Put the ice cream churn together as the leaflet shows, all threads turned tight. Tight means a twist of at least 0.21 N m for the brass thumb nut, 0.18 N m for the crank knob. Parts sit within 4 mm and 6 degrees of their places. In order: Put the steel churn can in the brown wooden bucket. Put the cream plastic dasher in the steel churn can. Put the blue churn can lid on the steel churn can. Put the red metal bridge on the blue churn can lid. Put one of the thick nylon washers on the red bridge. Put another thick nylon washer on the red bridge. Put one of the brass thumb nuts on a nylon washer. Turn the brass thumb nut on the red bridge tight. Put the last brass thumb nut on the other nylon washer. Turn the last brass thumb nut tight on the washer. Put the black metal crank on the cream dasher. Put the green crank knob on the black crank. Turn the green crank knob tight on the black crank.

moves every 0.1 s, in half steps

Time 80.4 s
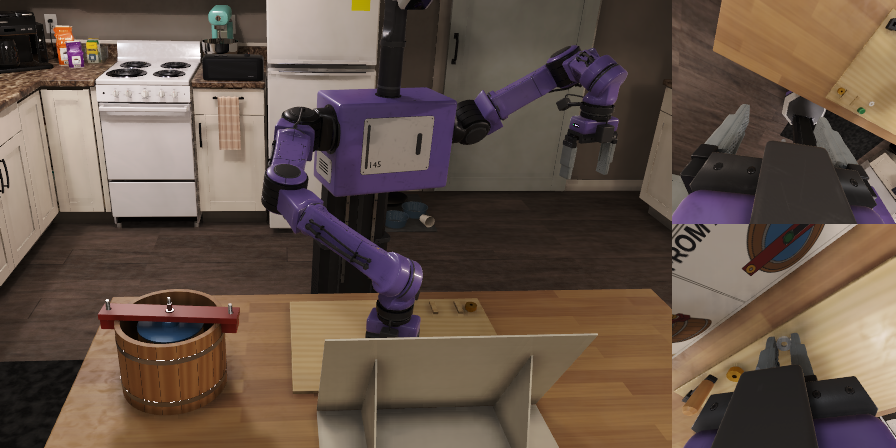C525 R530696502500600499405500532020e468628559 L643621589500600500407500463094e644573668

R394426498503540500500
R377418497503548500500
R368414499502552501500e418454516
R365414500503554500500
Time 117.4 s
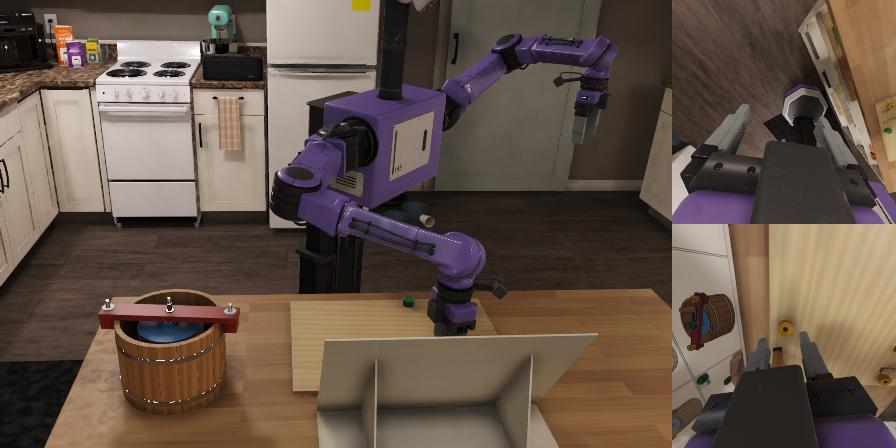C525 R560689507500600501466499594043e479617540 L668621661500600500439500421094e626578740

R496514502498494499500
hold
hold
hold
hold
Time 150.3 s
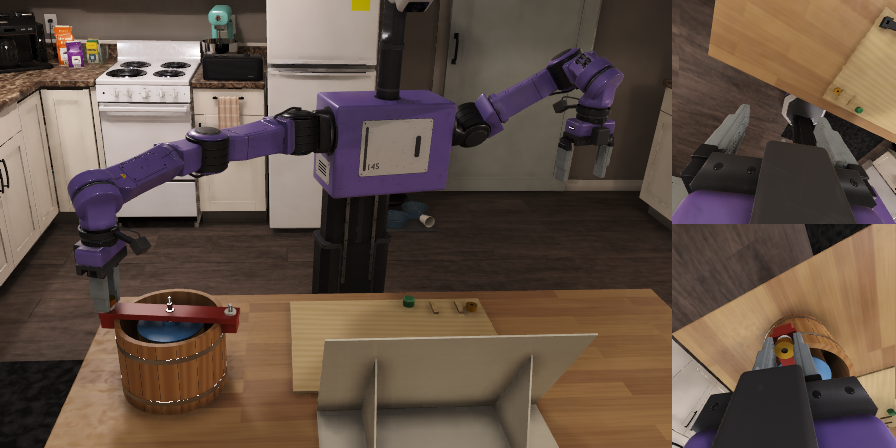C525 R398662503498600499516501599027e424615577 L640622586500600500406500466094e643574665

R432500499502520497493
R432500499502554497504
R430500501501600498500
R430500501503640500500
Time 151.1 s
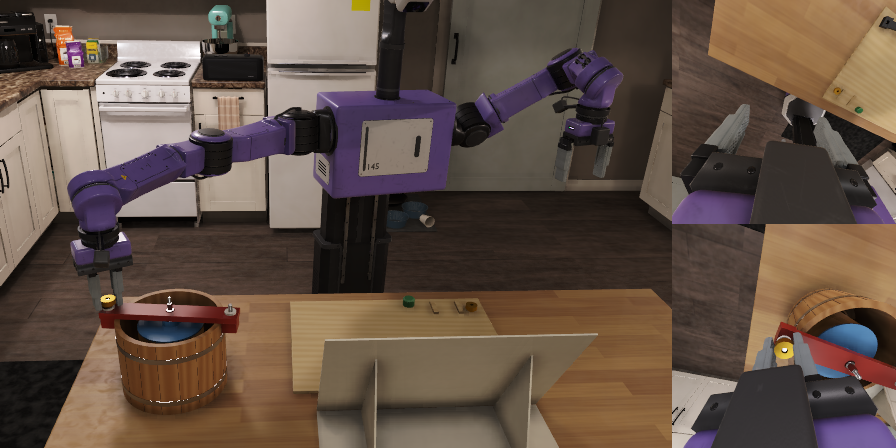C525 R398662503498600502591501542027e426615575 L640622586500600500406500466094e643574664

R426504500501670498500
R427504498501670498500
R428504497502668497500
R430504495502668497500
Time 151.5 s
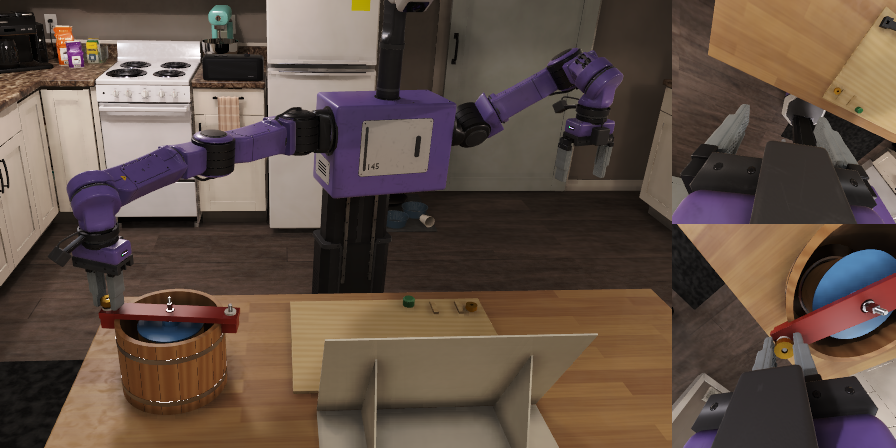C525 R399662503500600502591501459027e428616573 L640622586500600500406500466094e643575664

R428506494504668495500
R427506496505668497500
R424508499505668497500
R423510500505668497500e436492549
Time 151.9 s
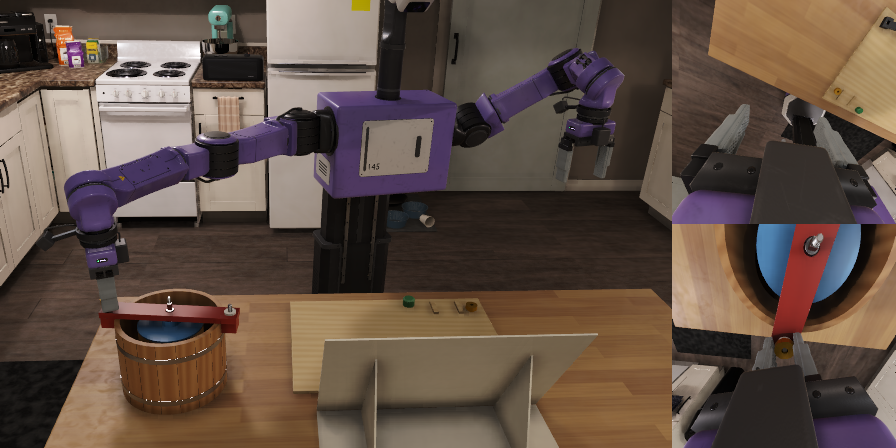C525 R399662503503600502528501404027e429616572 L641622586500600500406500465094e643575665

R423510500504668498500e432498553
R422510502505668497500e437498550 Le526526528
R421512503505670497500
R421512503507670495500
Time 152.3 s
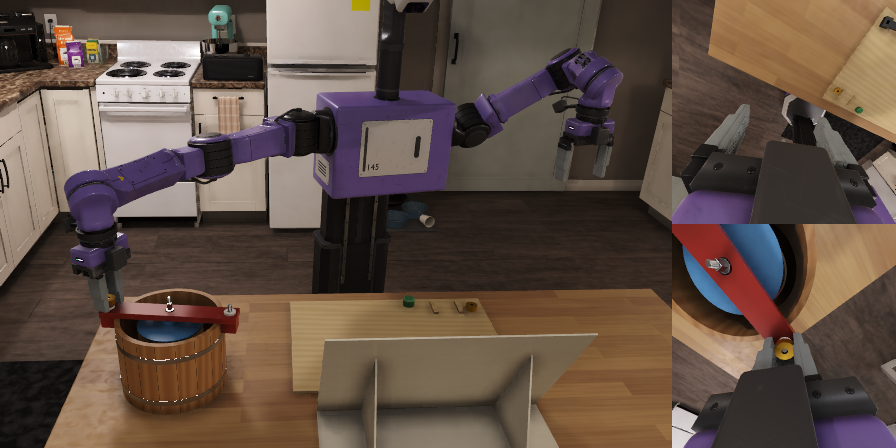C525 R399662503503600499447501415027e426617575 L640622586500600500406500466094e643574665

R422512505507670495500
R424514506507670495500
R425514507508668496500
R428514507508666496500
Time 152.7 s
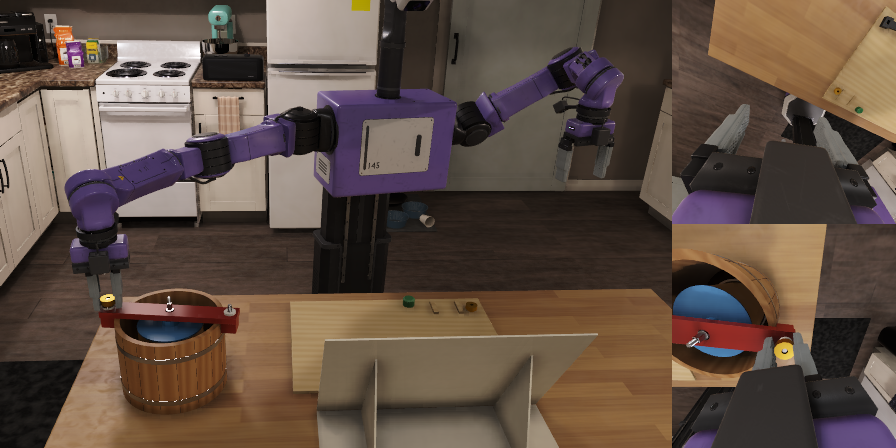C525 R398662502502600498401501484027e424618576 L640622586500600500406500466094e643574665

R431514506507666495500
R431514506505650497500
R433516508507624495500
R434516506507588495500
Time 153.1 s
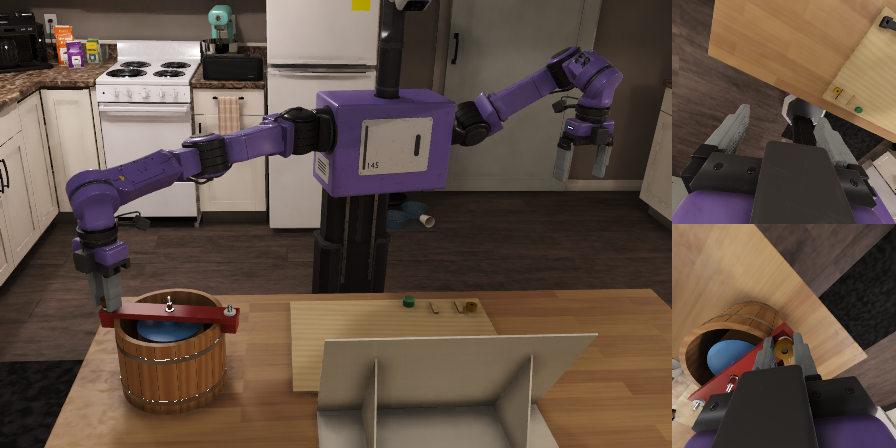C525 R398663503500600498418501557027e423618577 L640622586500600500406500466094e643574665

R434516506505556494500
hold
hold
hold
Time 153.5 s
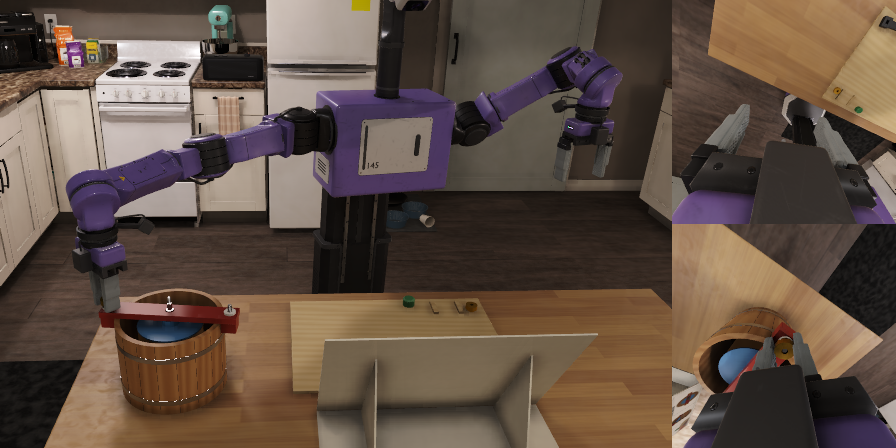C525 R398663503500600498427501568027e424618577 L640622586500600500406500466094e643574665

R434516506504522495510
R437516506504522495508
R433516508504520495500
R430514508502488494500
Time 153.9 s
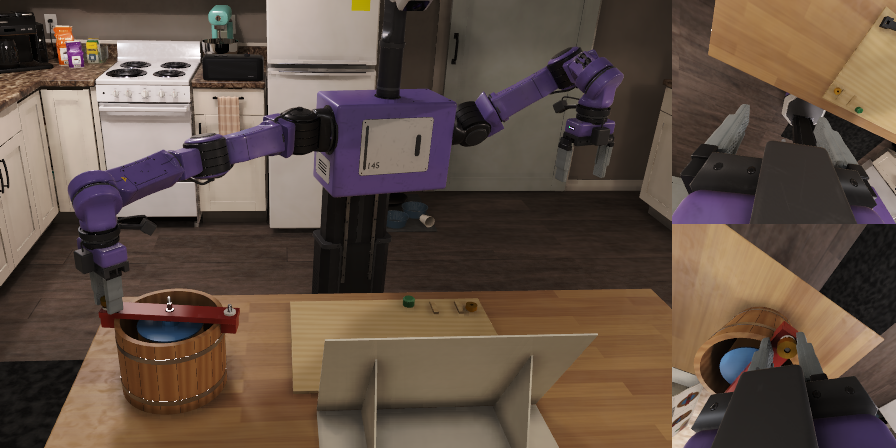C525 R399663502500600498427501568035e424618577 L640622586500600500406500466094e643574665

R428514507501442493500e461498536 Le528532530
R425514507501404493500
R425514507501386493500
R424514509501380493500
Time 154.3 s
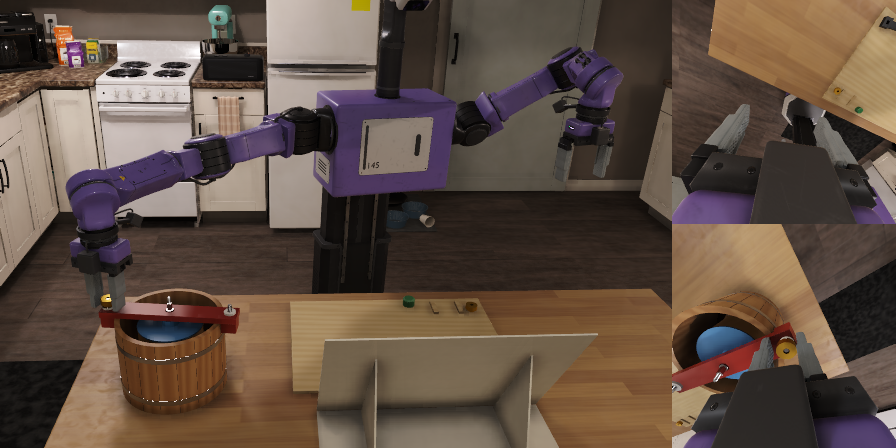C525 R399662502502600498402502518035e424618576 L640622586500600500406500466094e644574665

R426518510501380496500
R423518510501380496500
R421516509501380496500
R421514509501380496500
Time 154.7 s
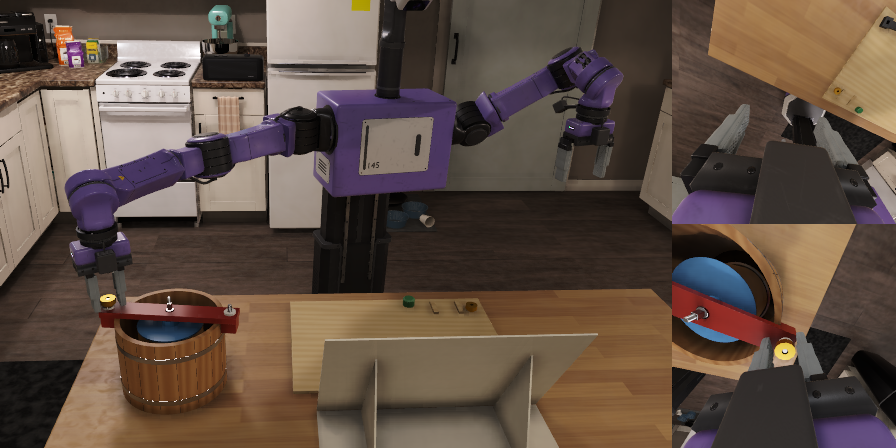C525 R399662502503600499422501438035e426617575 L640622586500600500406500466094e644574665

R420512508501380496500
R420510508501380496500
R420510508500380497500
R420508508500380497500
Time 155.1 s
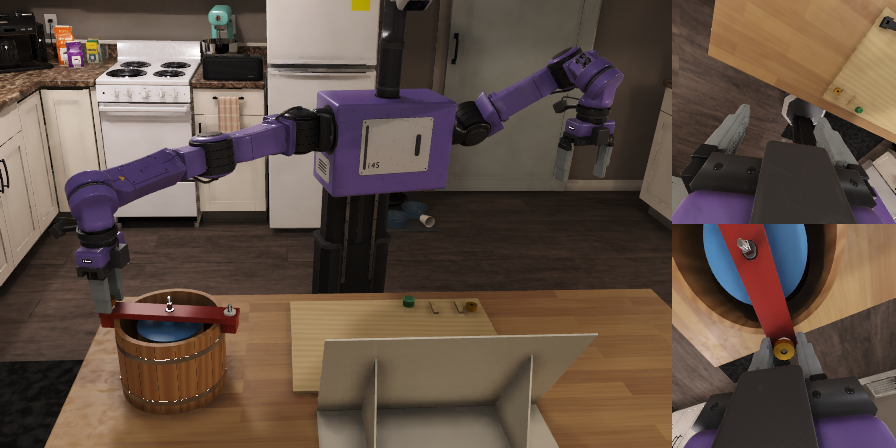C525 R399662503502600501495501400035e427616574 L640622586500600500406500466094e644574665

R429504492500374497500
R418506506501380498500
R420504498502378497500
R415504504501382498500
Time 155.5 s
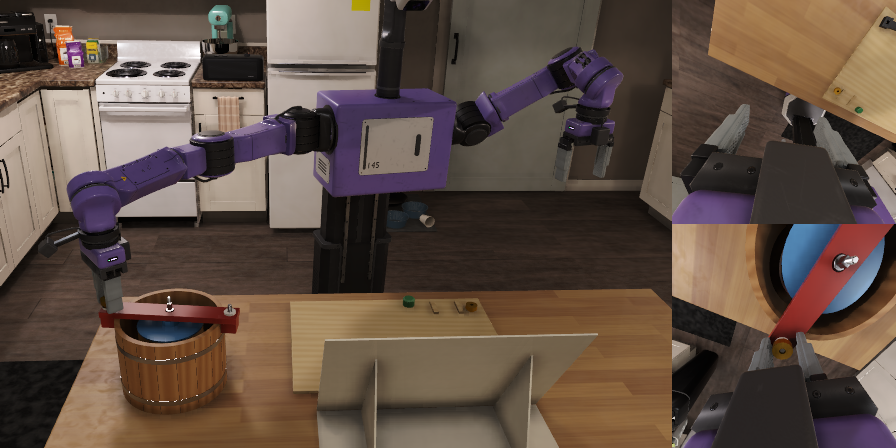C525 R399663503500600502572501431035e427616574 L640622586500600500406500466094e644574665

R419502499501380496500
R419502499500378497500
R422500499500378497500
R423498497500378497500
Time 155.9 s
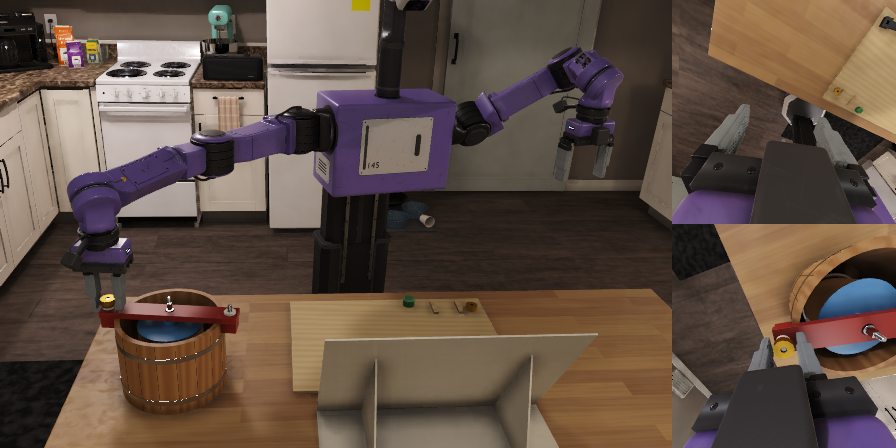C525 R398663503499600502600501508035e427615574 L640622586500600500406500466094e644574665

R424498499500378497500
R426498497500376497500
R427498498500376497500e445486546
R428498497500376497500
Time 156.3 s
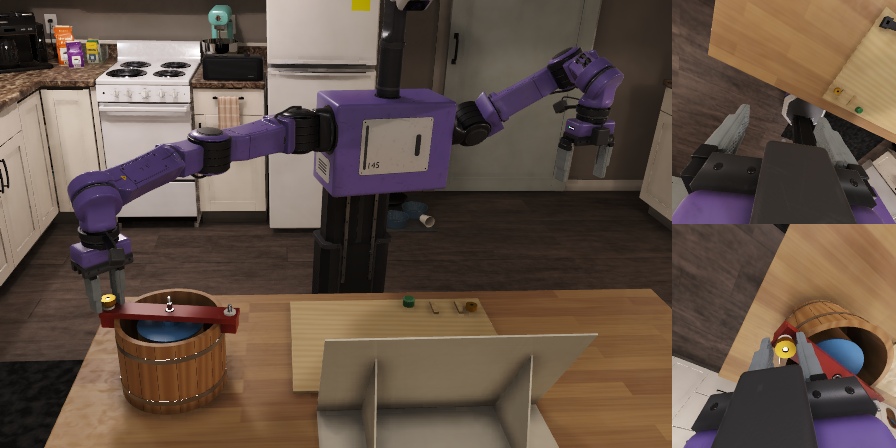C525 R398663503498600501560501580035e425615576 L640622586500600500406500466094e644574665

R431498496500376497500
R430500498500394497500
R430502501501420496488
R430502501501456496500
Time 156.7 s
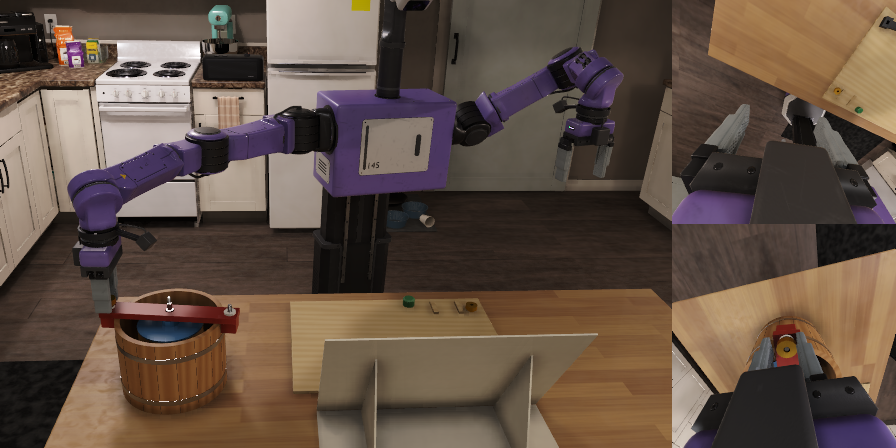C525 R398662503498600499488501599027e424615577 L640622586500600500406500466094e644574665

R433502498500486497493
hold
R432502499501520498500
R430502501502556497504
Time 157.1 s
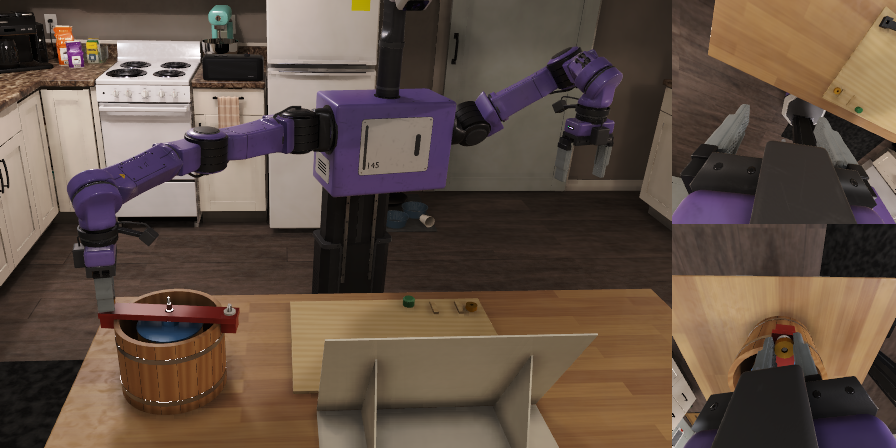C525 R398662502498600499472501596027e423615577 L640622586500600500406500466094e644574665

R430502501502602497500
R430502501501642498500
R430502501501662498500
R429502502501668498500
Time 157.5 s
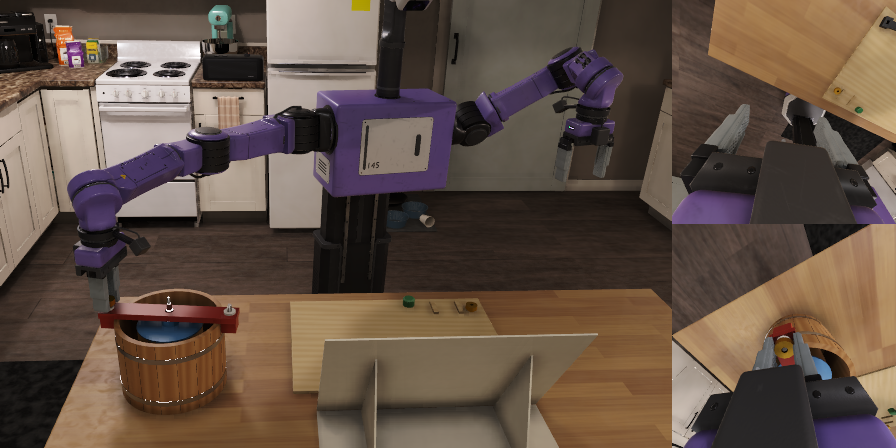C525 R398662503498600500528501596027e424615576 L640622586500600500406500466094e644574665

R428504501501670498500
R428504501501670498500
R428504501501670498500
R428506501501670498500
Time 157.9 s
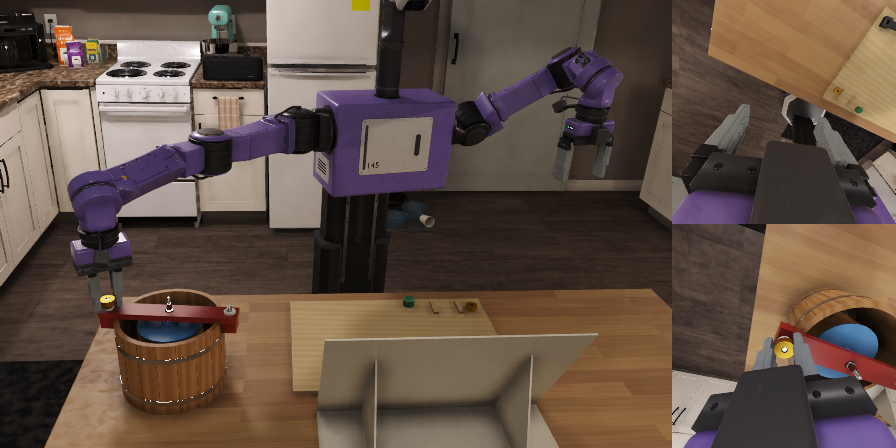C525 R398662503498600502591501542027e426615574 L640622586500600500406500466094e644574665

R426506500501670496500
R428506497501670496500
R430506495502670497500
R433506495504668495500
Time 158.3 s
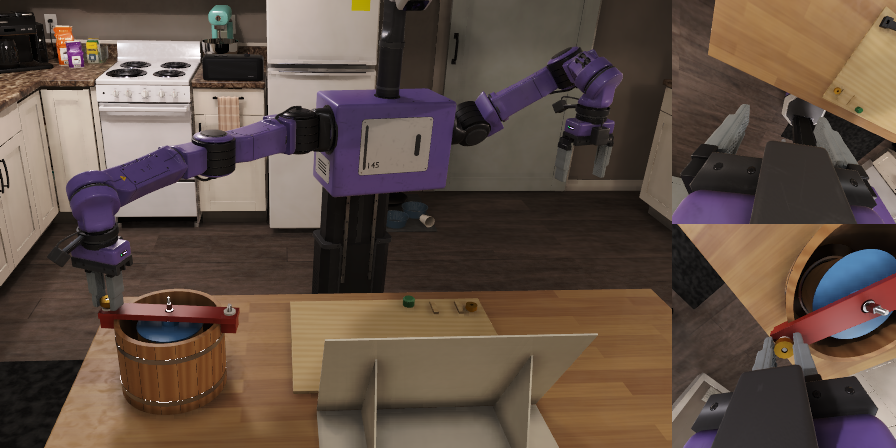C525 R398662503500600502591501459027e429615573 L640622586500600500406500466094e644574665

R433506495504668495500
R430508495504668495500e455494534 Le528532530
R427510498505670497500
R425512501505672497500
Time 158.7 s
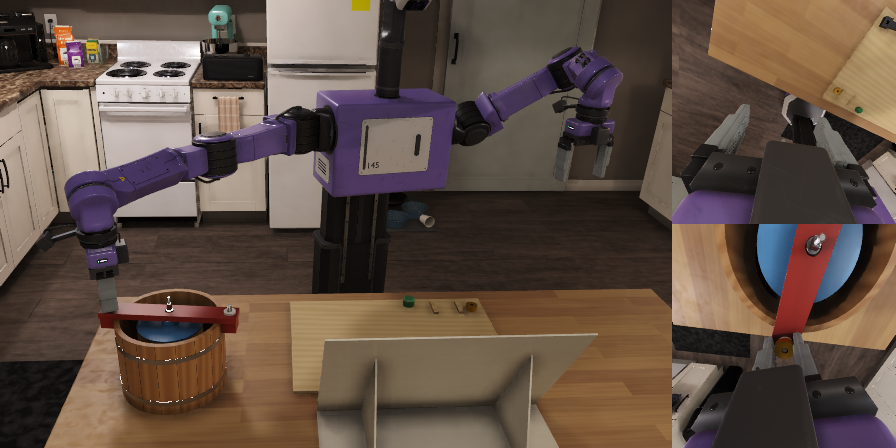C525 R399662503502600501529500404027e429616573 L640622586500600500406500466094e644574665

R423512503505672497500
R422514505507670495500
R423514507507670495500
R423516507507670495500
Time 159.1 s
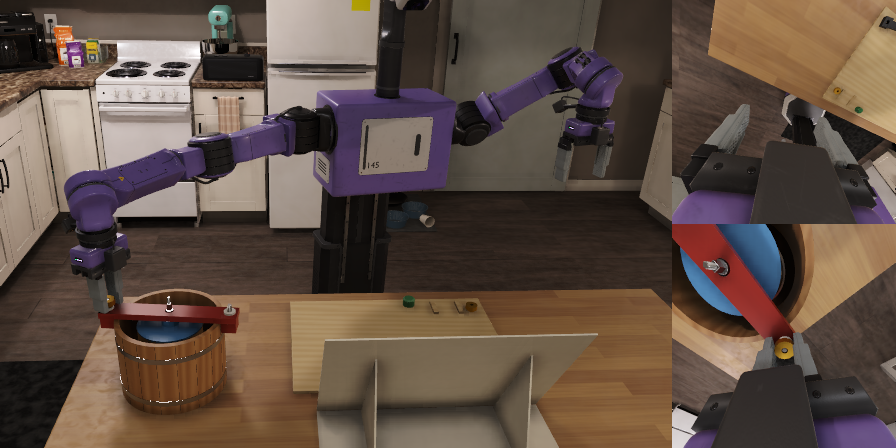C525 R399662502503600499446501416027e427617574 L640622586500600500406500466094e644574665

R424516509508668493500
R426516510508668493500
R426516510508668493500
R428516510507652495500
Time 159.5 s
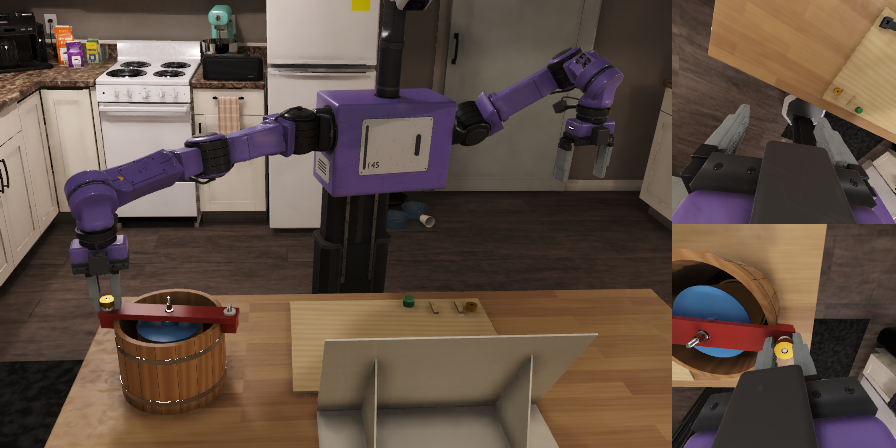C525 R398663502502600498401501483026e425617576 L640622586500600500406500466094e644574665

R430516511507628495500
R431516509507592495500
hold
R431516506505536494500
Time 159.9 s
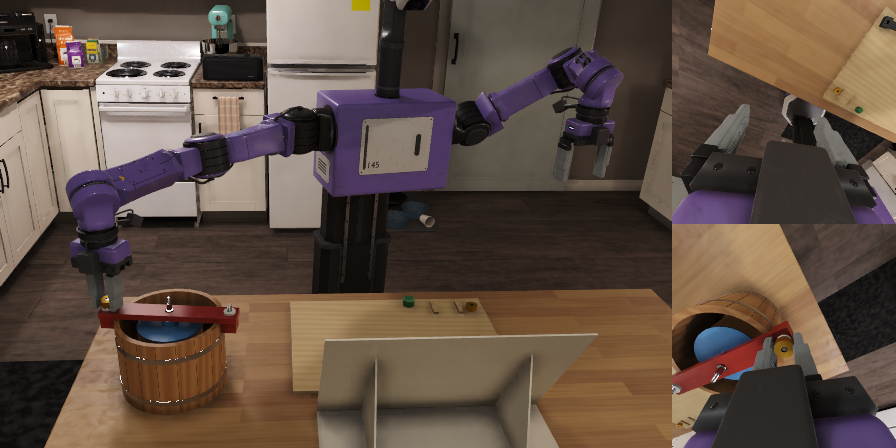C525 R398663503501600498405501530027e424618576 L640622586500600500406500466094e644574665

hold
hold
R431516506504546495500
R431516506504566495500
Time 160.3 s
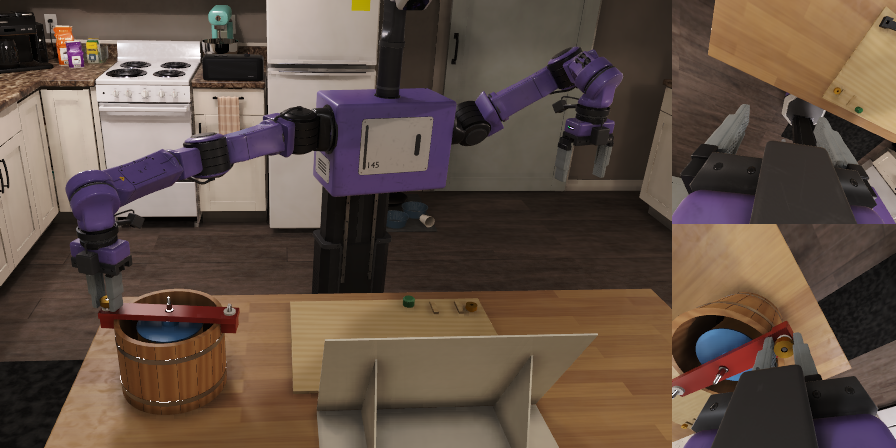C525 R398663503501600498406501534027e424618576 L640622586500600500406500466094e644574665

R431516506504584495500e458504540 Le526532528
R433516508505584494500
R433516508505568494500
hold
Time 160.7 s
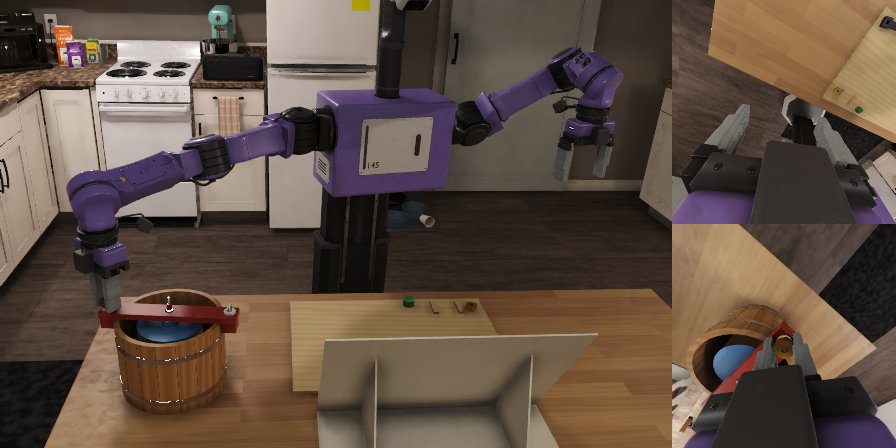C525 R398663502500600498423501563026e424619577 L640622586500600500406500466094e644574665

hold
hold
hold
R435516507504522495510
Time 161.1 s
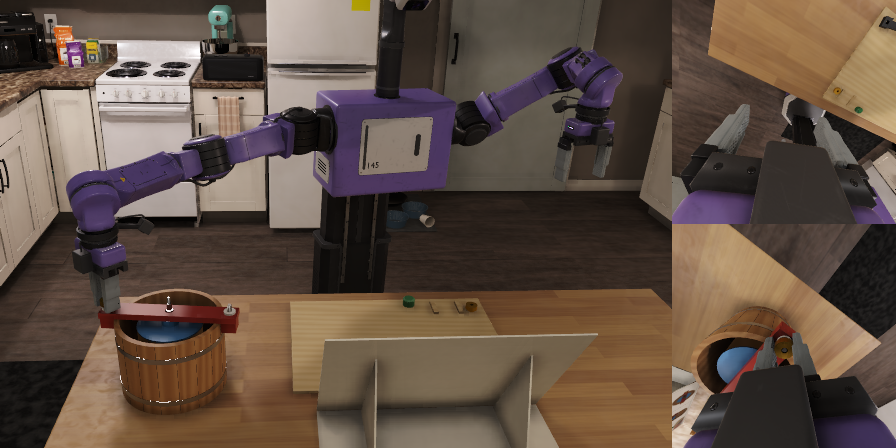C525 R398663502500600498425501566025e424619577 L640622586500600500406500466094e644574665

hold
hold
hold
R428520510503498492500
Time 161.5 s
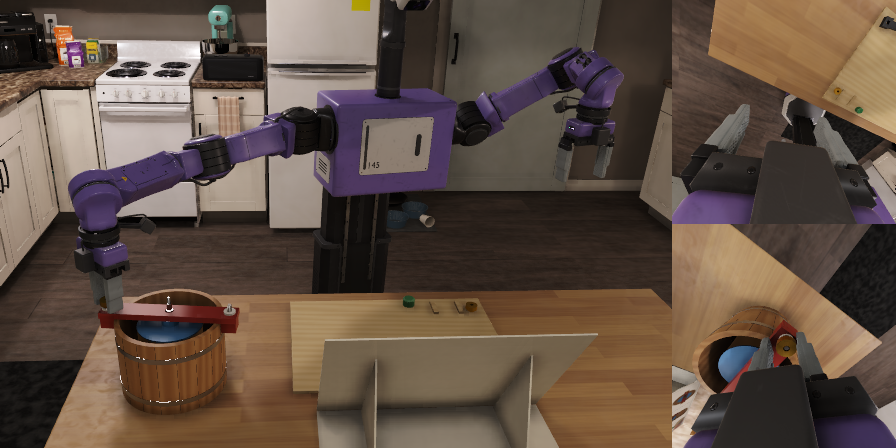C525 R399662502500600498424501566035e424619577 L640622586500600500406500466094e644574665

R427520508503456492500
R427518508502418494500
R428516510502396494500
R427516511502390494500
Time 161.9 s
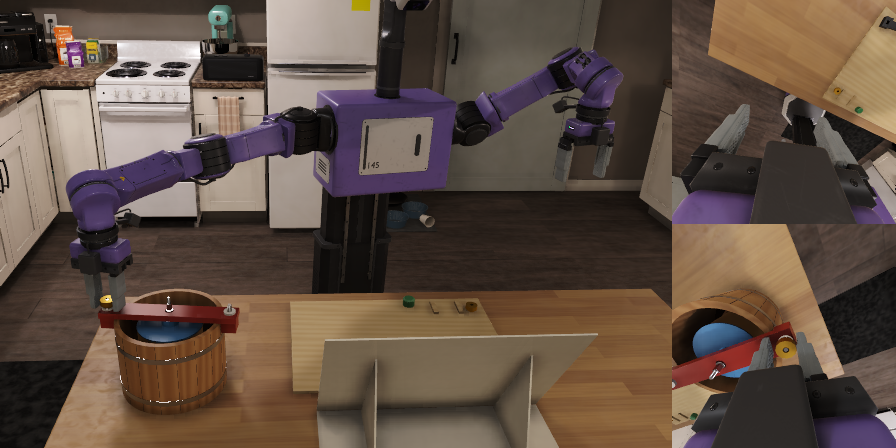C525 R398662502501600498401501513035e424618576 L640622586500600500406500466094e644574665

R424516511502388494500
R424516509501400493500
R423516507502422494500
R423514507502454494487
